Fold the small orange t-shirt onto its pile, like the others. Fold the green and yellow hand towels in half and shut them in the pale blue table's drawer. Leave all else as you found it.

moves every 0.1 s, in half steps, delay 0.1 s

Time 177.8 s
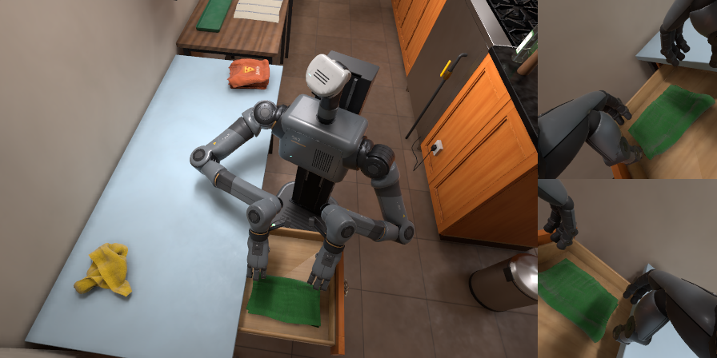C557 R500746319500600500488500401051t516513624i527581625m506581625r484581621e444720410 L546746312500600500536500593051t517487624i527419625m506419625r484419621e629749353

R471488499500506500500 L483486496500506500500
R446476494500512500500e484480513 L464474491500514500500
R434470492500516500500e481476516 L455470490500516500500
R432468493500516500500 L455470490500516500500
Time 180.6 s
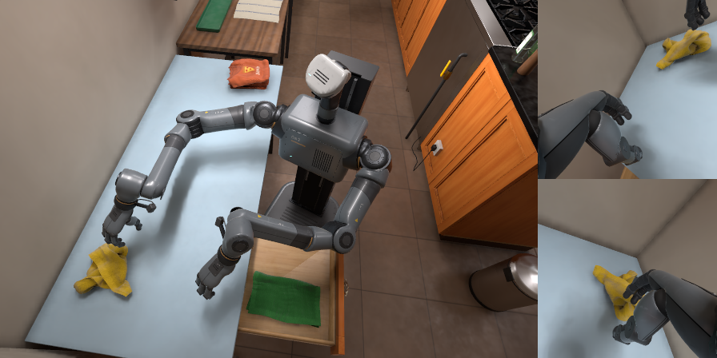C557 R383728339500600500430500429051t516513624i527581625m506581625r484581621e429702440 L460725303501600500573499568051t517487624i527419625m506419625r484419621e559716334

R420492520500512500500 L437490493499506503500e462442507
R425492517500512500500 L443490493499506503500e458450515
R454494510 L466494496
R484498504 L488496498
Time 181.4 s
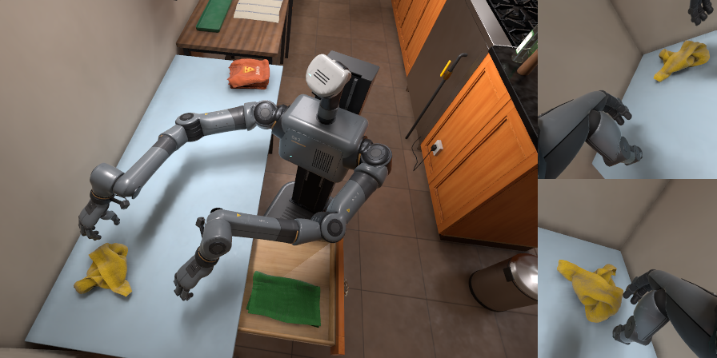C557 R368726342500600500425500434051t516513624i527581625m506581625r484581621e430701435 L448724302500600500576500565051t517487624i527419625m506419625r484419621e551706337

R511506478497500503500t501498500i500502500m500502500r500502500
R523510456494500507500m500503500
R528512446494500507500t500496500i500503500m500504500r500503500
R528512446494500507500m500502500
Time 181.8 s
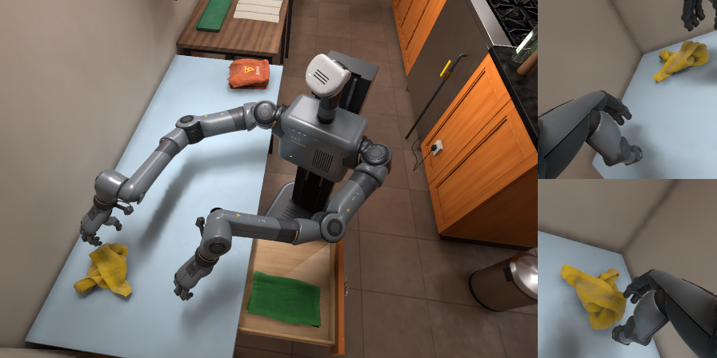C557 R371728335497600497425496434056t517511624i527583625m506583625r484583621e431703432 L448724302500600500576500565051t517487624i527419625m506419625r484419621e551706337

R526514446494500507500t500496500i500504500m500503500r500504500
R526514446492498507500r500503500 L501500502
R526512448492498507500t500496500i500504500m500504500r500504500
R526512448494500507500
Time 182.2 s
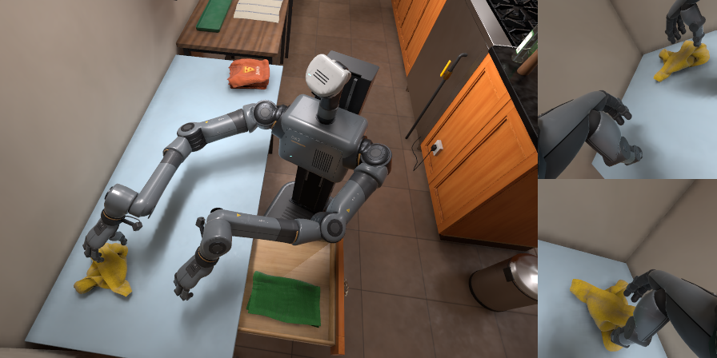C557 R377731323492599492426488434063t517507624i527587625m506586625r484587621e433706425 L448724302500600500576500565051t517487624i527419625m506419625r484419621e551706337

R526512448494500507500t500496500i500503500m500504500r500503500e511506469
R526514448494500507500i500503500m500503500r500503500e512504471
R526512446492500507500t500496500i500504500m500504500r500504500
R525514449494500507500m500503500
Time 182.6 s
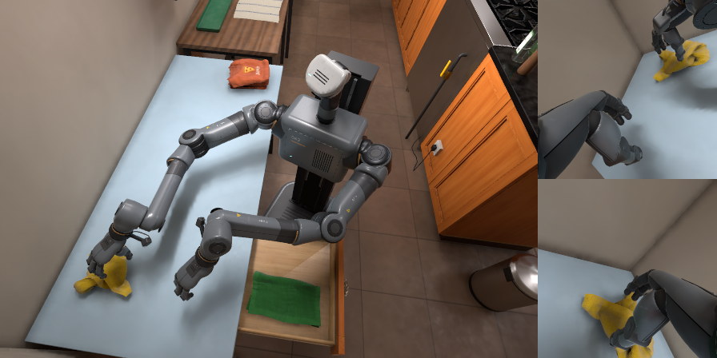C557 R382734311486598488426482435071t517503624i528591625m506591625r483591621e436707418 L448724302500600500576500565051t517487624i527419625m506419625r484419621e551706337

R526514448494498507500t500496500i500503500m500503500r500503500
R524514452494498507500m500502500
R516518465496500506500 L500500500
R508522482
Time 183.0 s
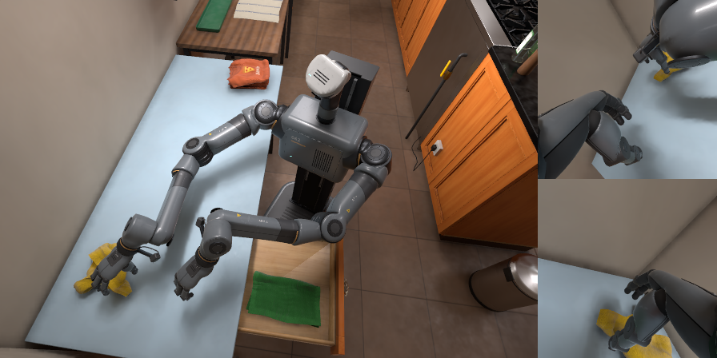C557 R387737301482597484428476435078t517499624i528593625m506594625r483594621e440709411 L448724302500600500576500565051t517487624i527419625m506419625r484419621e551706337

R502526488
R501526491
R504526490
R503524490
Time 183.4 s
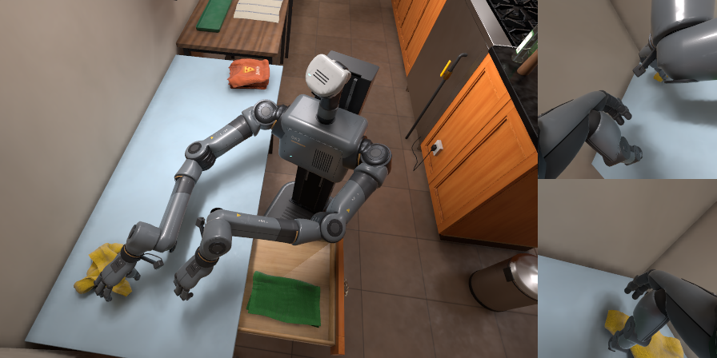C557 R387743298482597484428476435078t517499624i528593625m506594625r483594621e442712408 L448724302500600500576500565051t517487624i527419625m506419625r484419621e551706337

R502516495
hold
hold
hold
hold
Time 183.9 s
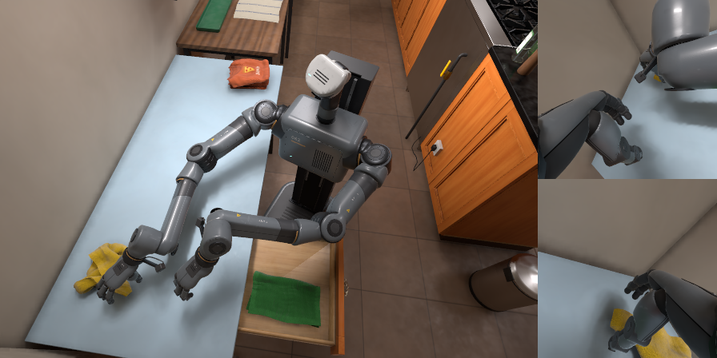C557 R388745298482597484428476435078t517499624i528593625m506594625r483594621e443712408 L448724302500600500576500565051t517487624i527419625m506419625r484419621e551706337

hold
R500498500
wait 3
R502508499
R502518499
R500522500
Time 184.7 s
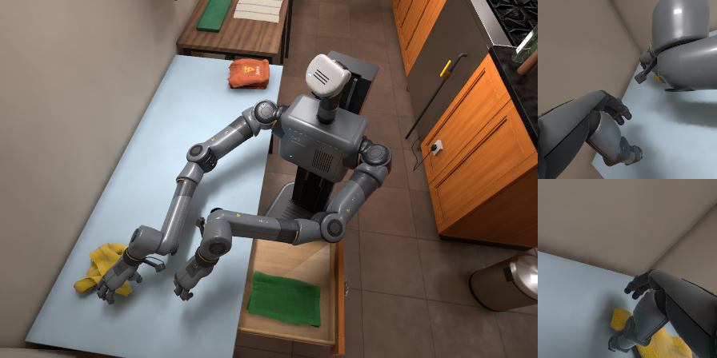C557 R388747298482597484428476435078t517499624i528593625m506594625r483594621e443713408 L448724302500600500576500565051t517487624i527419625m506419625r484419621e551706337

R500522500
R502522499
R502522499
R500522500
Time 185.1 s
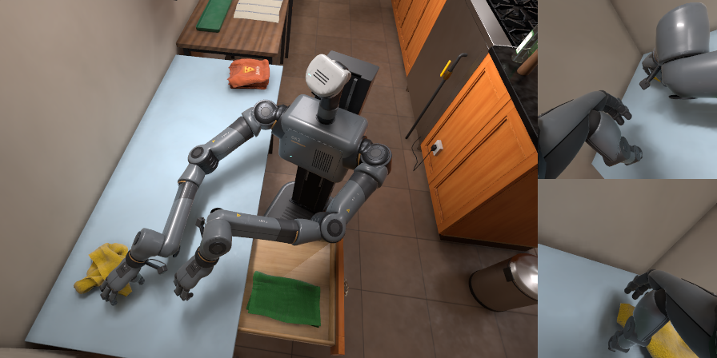C557 R388752297482597484428476435078t517499624i528593625m506594625r483594621e444715407 L448724302500600500576500565051t517487624i527419625m506419625r484419621e551706337

R500520500
R500512500
R502506499
hold
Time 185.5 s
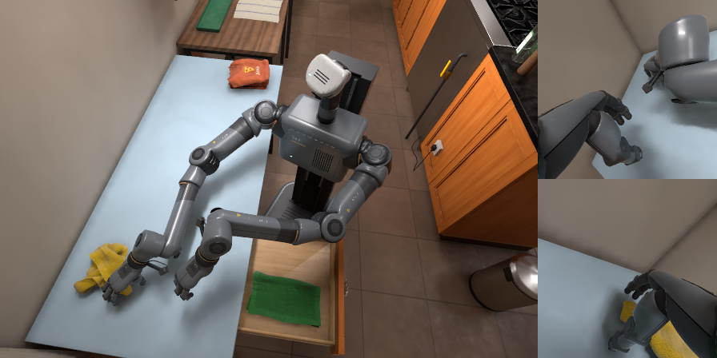C557 R388754297482597484428476435078t516499624i528593625m506594625r483594621e445716407 L448724302500600500576501565051t517487624i527419625m506419625r484419621e551706337

Rt501501500i500497500m500497500r500497500
Rt501503500
Ri500497500m500497500
R499506498t501504500
Rt501502500i500498500r500499500
Rt501507501i500496500m500498500
R500506500t501513501i499492501m500496500r500496500
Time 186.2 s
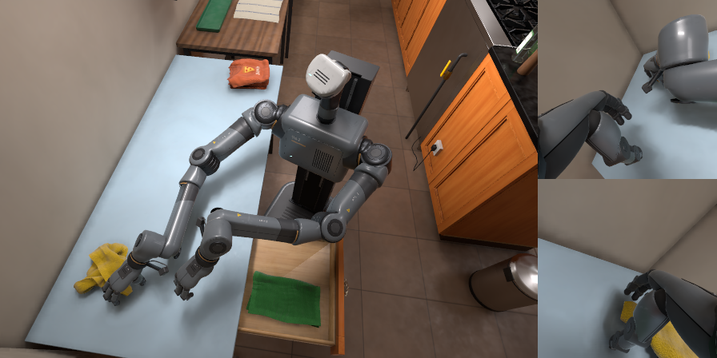C557 R388754297482597484428476435070t516502624i527588625m506590625r484590621e445716407 L448724302500600500576500565051t517487624i527419625m506419625r484419621e551706337

Rt501522500i499488500m500493499
Rt501526498i499486499m500491499
R499506498t501520497i499488498m500491499r501491500
Rt500487500i501509500m500503501r500499500
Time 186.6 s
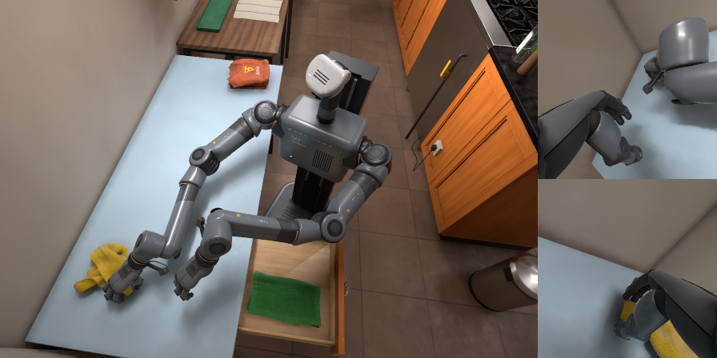C557 R388755297482597484428476435034t517527623i526573624m506581624r484585621e445716407 L448724302500600500576500565051t517487624i527419625m506419625r484419621e551706337

hold
R501498502
Rt499488500m500502500
Rt499492499
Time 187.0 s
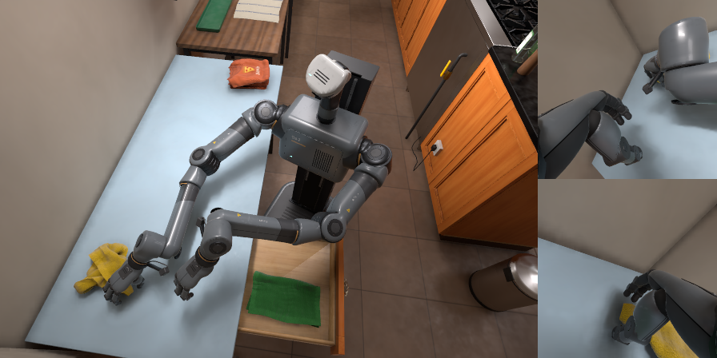C557 R388754297482597484428476435059t517511624i527586625m506586625r484586621e445716407 L448724302500600500576500565051t517487624i527419625m506419625r484419621e551706337

Rt499492499
Rt499499500i500497500m500497500r500497500
Rt500503500i500499500m500499500
R500506500t500510500i500496500m500498500r500497500
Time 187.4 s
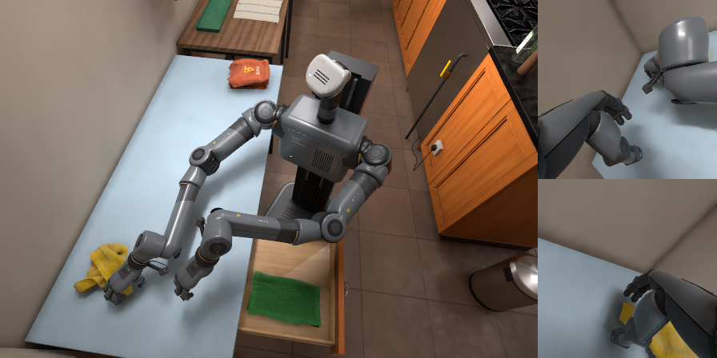C557 R388754297482597484428476435060t517508624i527585625m506585625r484584621e445716407 L448724302500600500576500565051t517487624i527419625m506419625r484419621e551706337

Rt501517499i499493500m500497499
Rt501518498i499491499m500495499
Rt500495500i500501500m500499500
Ri500504500
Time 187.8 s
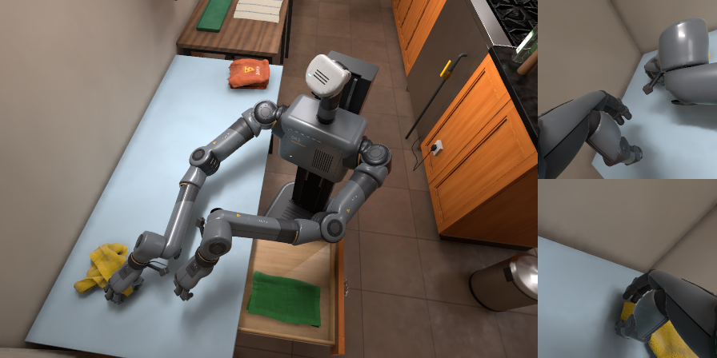C557 R388755297482597484428476435039t518524622i526578624m506581624r484583621e445716407 L448724302500600500576500565051t517487624i527419625m506419625r484419621e551706337

hold
Rt499491501
Rt499493500
Rt500499500i500497500m500497500r500497500
Rt500503500i500498500m500499500r500496500
R501506502t500509500i500496500m500498500
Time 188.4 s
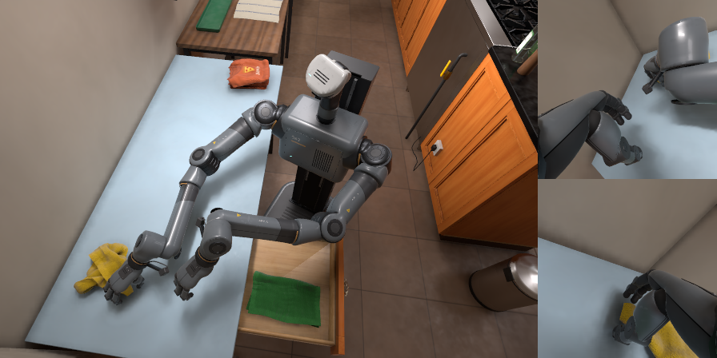C557 R388755297482597484428476435052t517513623i527581625m506581625r484581621e445716407 L448724302500600500576500565051t517487624i527419625m506419625r484419621e551706337

Rt501516498i499493499m500497499
Rt501516498i499492499m500496499
Ri499493499m500495499r501494500
Rt500507499i500494500m500494500r501492500
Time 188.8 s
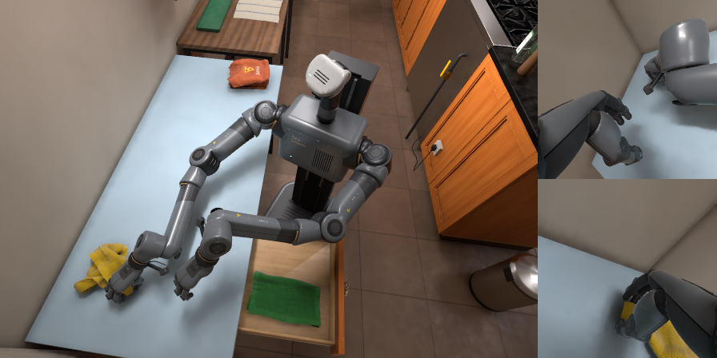C557 R388756297482597484428476435029t518530622i526573624m506577624r485578621e445717407 L448724302500600500576500565051t517487624i527419625m506419625r484419621e551706337

Rt499493502i500500501m500499501r500498500
R500500500i500500501m500497501r500496500
R500502500t499494502i500502501m500501501r500496500
R500502500t500505499i500497499m500498499r501494500
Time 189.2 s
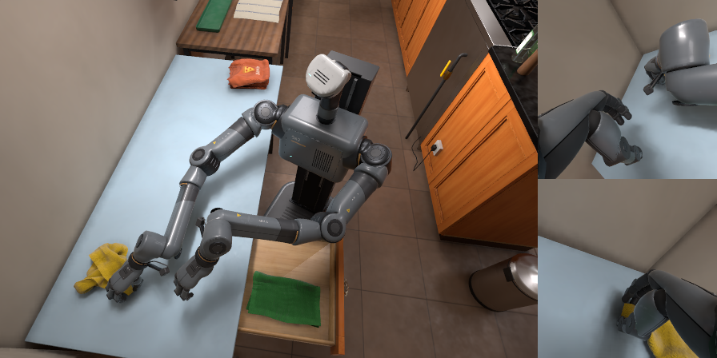C557 R388755297482597484428476435030t517526623i526571625m506574625r485573621e445716407 L448724302500600500576500565051t517487624i527419625m506419625r484419621e551706337

Rt501512497i499493498m500496499
Rt502519494i499488497m500494498r500497500
R500502500t502519494i499489498m500494499
Rt502515495i499491498m500494499r500498500
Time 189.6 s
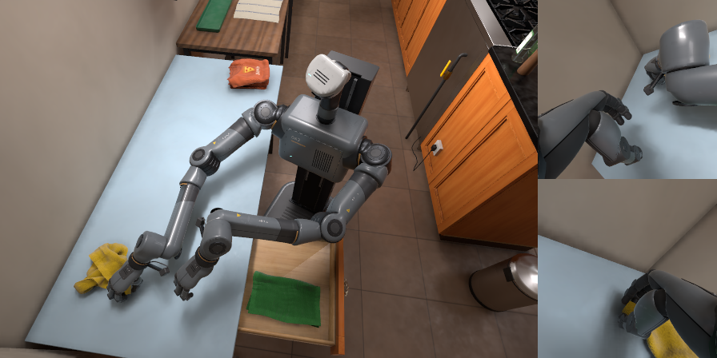C557 R388756297482597484428476435010t518540619i525563622m506570623r486567621e445717407 L448724302500600500576500565051t517487624i527419625m506419625r484419621e551706337

Rt501510496i499493498m500495499r500497500
Rt501509497i499492498m500495499r500496500
R500500500t501509497i499491498m500496500r500496500
R500502500m500497500
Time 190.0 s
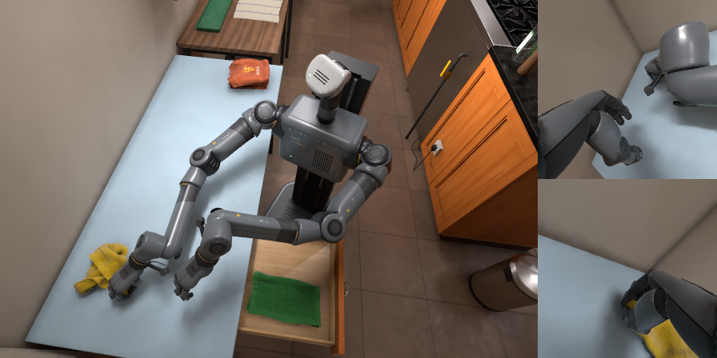C557 R388756297482597484428476435000t518547618i525560623m506563622r486564621e445717407 L448724302500600500576500565051t517487624i527419625m506419625r484419621e551706337

Rt502510496i499489497m500496500r500497500
Rr500497500
R500500500t502511495i499488496m500496499r500497500
Rt502512495i499488496r500497500
Rm500496499
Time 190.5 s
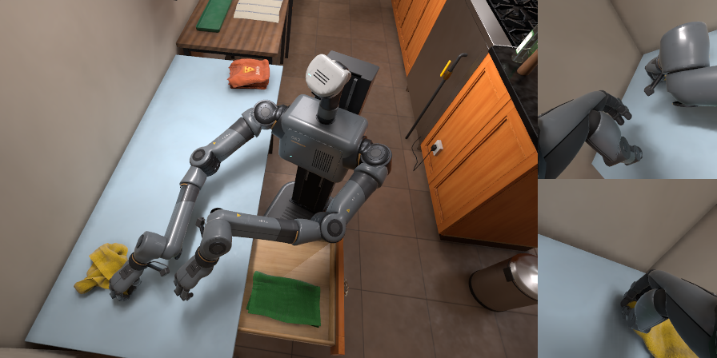C557 R388756297482597484428476435000t517548619i525560624m506561623r486559621e445717407 L448724302500600500576500565051t517487624i527419625m506419625r484419621e551706337

Ri499487496
Rt502512495r500498500
Rt502513494i499486495
Rm500495498
R499490503
R499480507
R499476507
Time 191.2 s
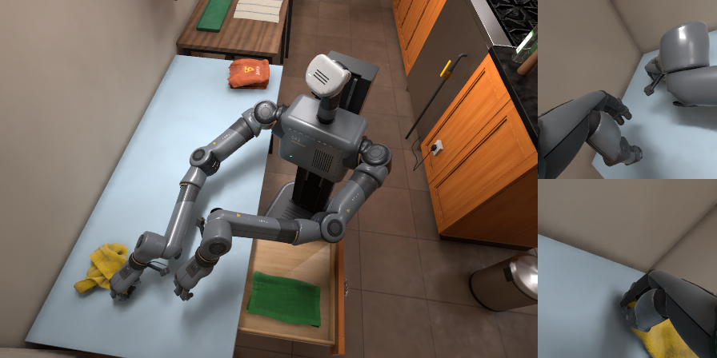C557 R388755298482597484428476435000t517547619i525560624m506560623r487557621e444716408 L448724302500600500576500565051t517487624i527419625m506419625r484419621e551706337

R499476507t503514494r500499500
R498476505e489484511
R499476507e489486509
R497476508i499485494
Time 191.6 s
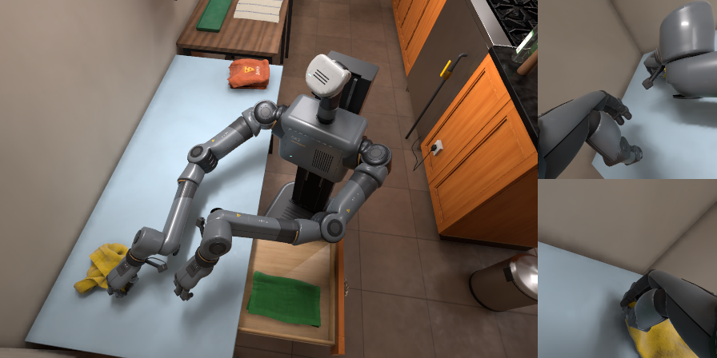C557 R387750299482597484428476435000t517548619i525560624m506561623r487557621e442714410 L448724302500600500576500565051t517487624i527419625m506419625r484419621e551706337

R497474508
R500464515498498501500
R499452524498496501500
R499446530498496501500
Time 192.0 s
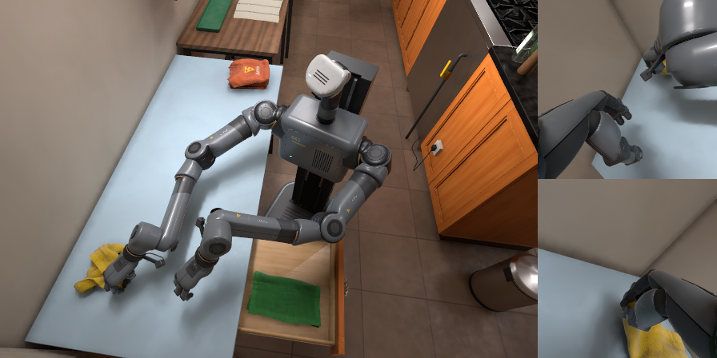C557 R387741303481597483429475434000t517548619i525560624m506561623r487556621e439712414 L448724302500600500576500565051t517487624i527419625m506419625r484419621e551706337

R499444530499496503500
R501446528497496503500
R501446528m500494498
R499446530498498501500
